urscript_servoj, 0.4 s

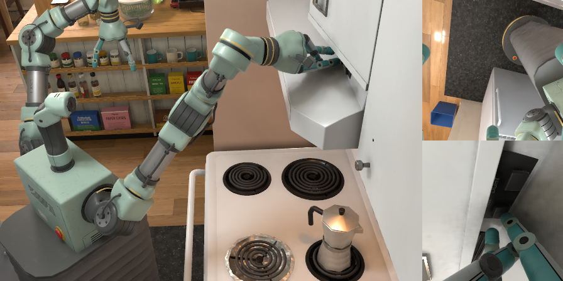R joints 138 12 38 51 95 113 -55, 471 -572 1649, 88 -41 -24, -8 38 -92, 30, tips 0 34 130, 12 14 156, -15 8 155. L joints 154 28 -118 72 -101 149 -110, 406 216 1389, 0 0 -100, 0 -100 0, 142, tips 0 82 147, 71 -41 147, -71 -41 147. Torso joints 378. Camera -371 -1076 2160, 53 58 -62, 71 -71 -6
servoj([2.4070, 0.2180, 0.6615, 0.8827, 1.6544, 1.9643, -0.9556]) # right
rq_move(201) # right
set_thumb([0.000, 0.034, 0.130]) # right
set_index([0.012, 0.014, 0.156]) # right
set_middle([-0.015, 0.008, 0.155]) # right
servoj([2.6795, 0.4851, -2.0599, 1.2621, -1.7578, 2.5961, -1.9183]) # left
rq_move(0) # left
set_thumb([0.000, 0.082, 0.147]) # left
set_index([0.071, -0.041, 0.147]) # left
set_middle([-0.071, -0.041, 0.147]) # left
set_torso([0.378])

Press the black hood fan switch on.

servoj([2.3979, 0.1831, 0.6590, 0.9668, 1.6025, 2.0333, -1.0236]) # right
rq_move(202) # right
set_index([0.013, 0.012, 0.155]) # right
set_middle([-0.015, 0.007, 0.155]) # right
servoj([2.6792, 0.4853, -2.0605, 1.2616, -1.7580, 2.5960, -1.9191]) # left
